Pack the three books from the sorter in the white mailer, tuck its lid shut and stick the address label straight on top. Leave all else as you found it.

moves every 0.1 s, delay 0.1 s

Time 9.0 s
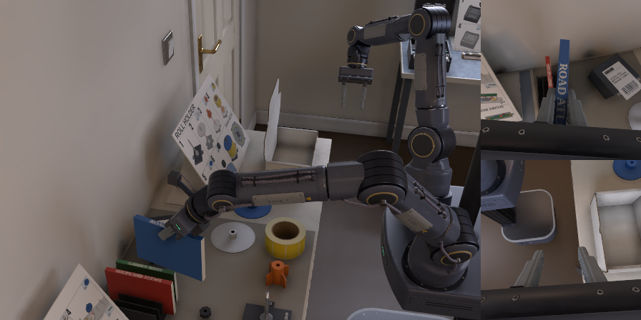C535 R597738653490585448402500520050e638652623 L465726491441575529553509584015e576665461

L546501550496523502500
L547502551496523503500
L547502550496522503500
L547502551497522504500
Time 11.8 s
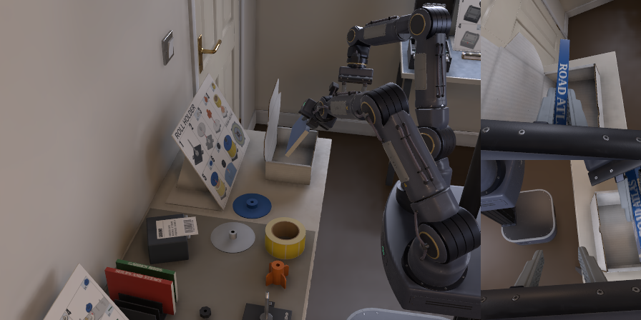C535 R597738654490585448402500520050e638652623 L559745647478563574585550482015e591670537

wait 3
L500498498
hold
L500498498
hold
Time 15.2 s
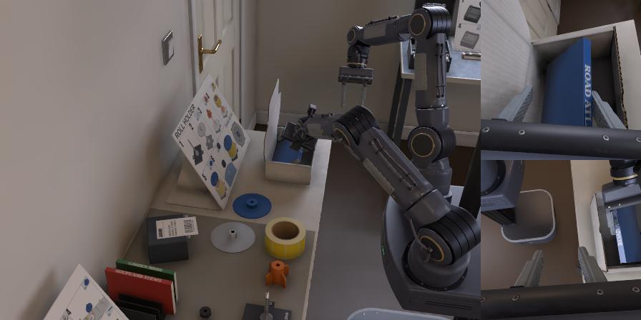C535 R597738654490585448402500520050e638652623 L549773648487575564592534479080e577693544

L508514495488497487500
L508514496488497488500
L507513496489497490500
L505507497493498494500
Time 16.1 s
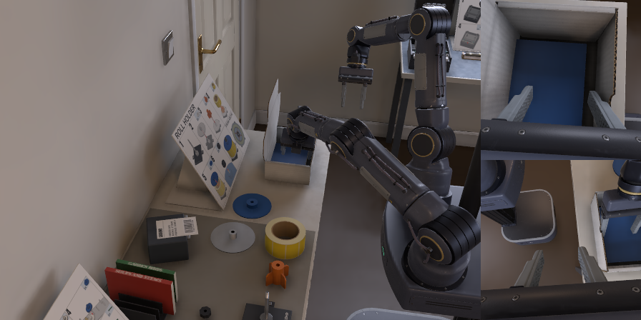C535 R597738654490585448402500520050e638652623 L552781646503589545598507480080e577703550

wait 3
L502484498500500500460
L501467498500500500460
L499455496500498500460
L496452490500495500460
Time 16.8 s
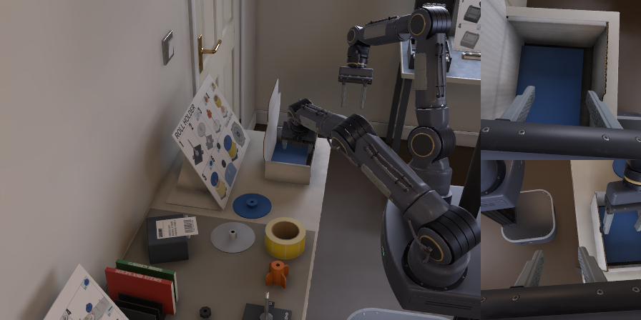C535 R597738654490585448402500520050e638652623 L552769646502589545598507481060e578697548

L488462472498486501470
L479475454497476501500
L474486445498470502500
L473492442499468503500e522459478
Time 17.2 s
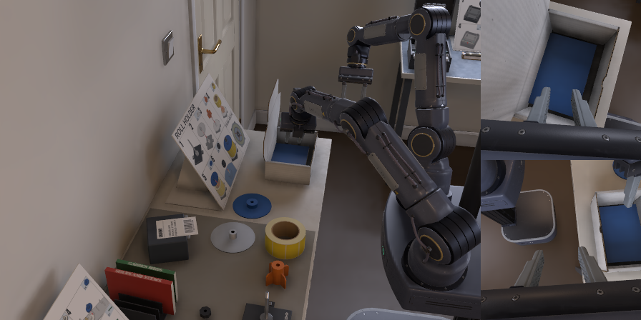C535 R597738654490585448402500520050e638652623 L544757629486590541599509513030e582677537

L473494441501468503500e526465482
L472494440503468504500
L471494439504468505500
L471493439506469505500
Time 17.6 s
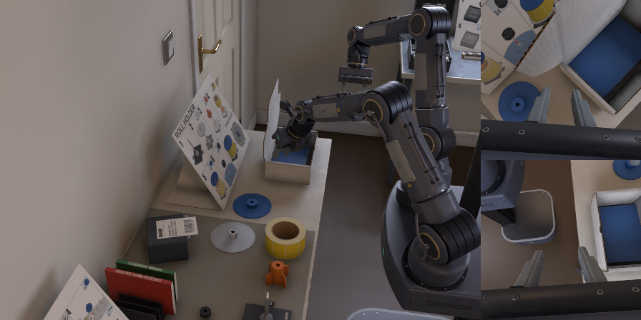C535 R597738654490585448402500520050e638653623 L532755603463587533580512558030e594663530

L471493441507471506500
L471494441508474506500
L470494442508478505500
L469495442508481505500
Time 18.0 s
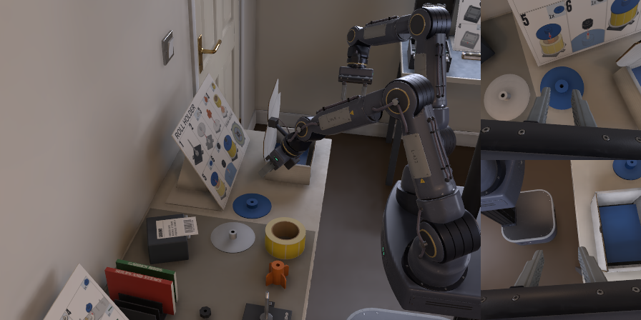C535 R597738654490585448402500520050e638653623 L518752577445580525551508586030e601658526

L468496443507484505500
L467497443506487504500
L466497444505490503500
L466497446504493502500
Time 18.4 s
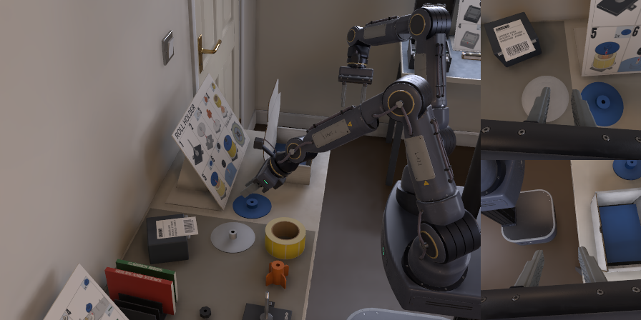C535 R597738654490585448402500520050e638653623 L504751552436574520532502595030e596656518

L464498445502496501500
L463499446501498501500
L463499446
L464499448
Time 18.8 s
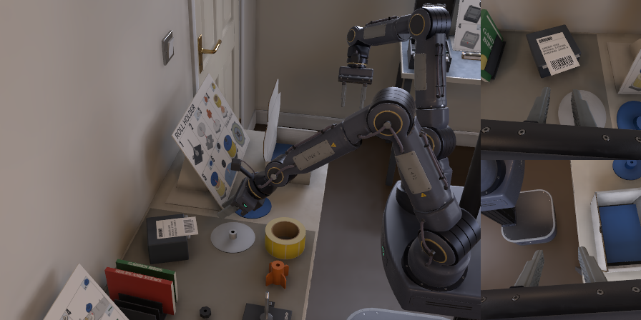C535 R597738654490585448402500520050e638653623 L488751529435573519528500596030e583657499

L463498447
L463499448
L463499448
L464500447
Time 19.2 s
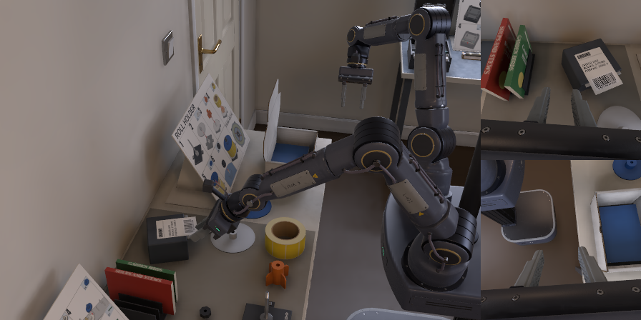C535 R597738654490585448402500520050e638653623 L471751507435573519528500596030e572664477

L463499446
L465499449
L471499457
L479500469
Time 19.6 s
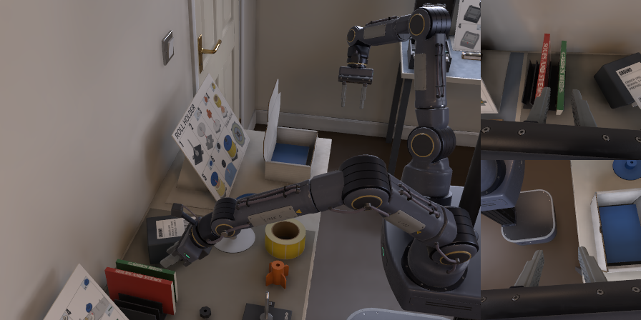C535 R597738653490585448402500520050e638653623 L456751485435573519528500596030e565675462

L489499483
hold
hold
hold
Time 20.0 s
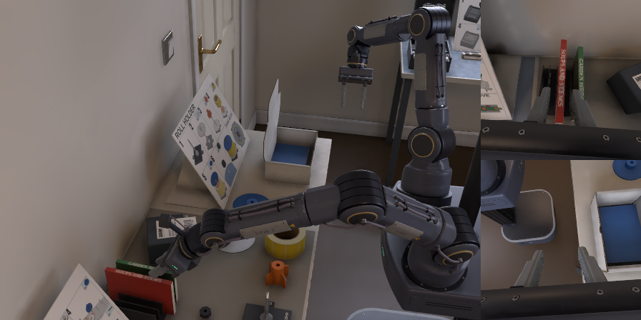C535 R597738653490585448402500520050e638653623 L453751481435573519528500596030e564678460

hold
hold
L500500500
L500500501
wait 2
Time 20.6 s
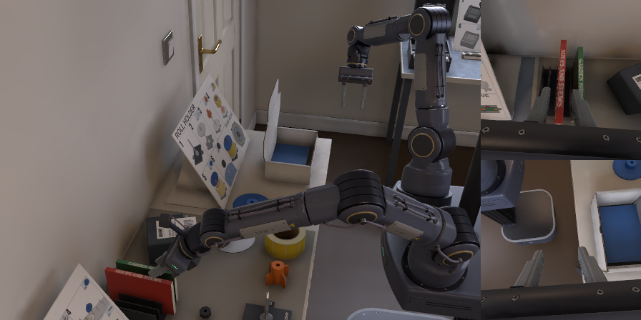C535 R597738653490585448402500520050e638653623 L453751482434573519528500596030e564678461

hold
L493508502
L484518505
L479525507
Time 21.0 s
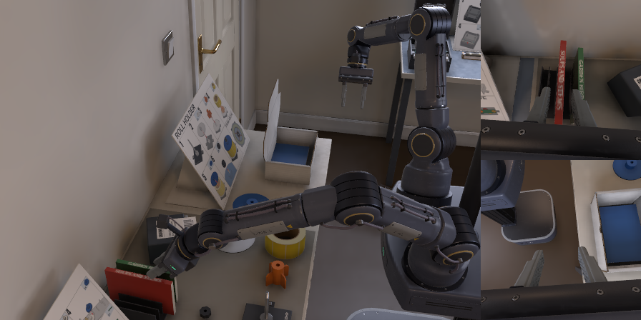C535 R597738653490585448402500520050e638653623 L450755483435573519528500596030e560683462

L477526506
L479524506
L483520505
L491510502
